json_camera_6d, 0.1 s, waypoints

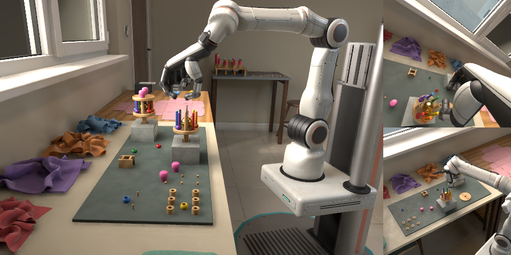R -35 -92 987, -1 96 29, -90 -14 41, 13, tips 24 42 155, 25 91 157, 9 62 106, -14 57 93, -30 56 85. Base. Camera 410, 1 -95 -30
{"arm": {"position": [-0.035, -0.092, 0.987], "rotation": [-0.434, 0.259, -0.863, -0.901, -0.138, 0.412], "gripper": 0.013, "thumb": [0.024, 0.042, 0.155], "index": [0.025, 0.091, 0.157], "middle": [0.009, 0.062, 0.106], "ring": [-0.014, 0.057, 0.093], "little": [-0.030, 0.056, 0.085]}, "base": [0.000, 0.000, 0.000]}

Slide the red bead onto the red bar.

{"arm": {"position": [-0.052, -0.090, 0.999], "rotation": [-0.579, 0.233, -0.781, -0.815, -0.185, 0.549], "gripper": 0.013, "thumb": [0.024, 0.042, 0.155], "index": [0.025, 0.091, 0.157], "middle": [0.008, 0.062, 0.105], "ring": [-0.014, 0.058, 0.093], "little": [-0.030, 0.056, 0.084]}, "base": [0.000, 0.000, 0.000]}
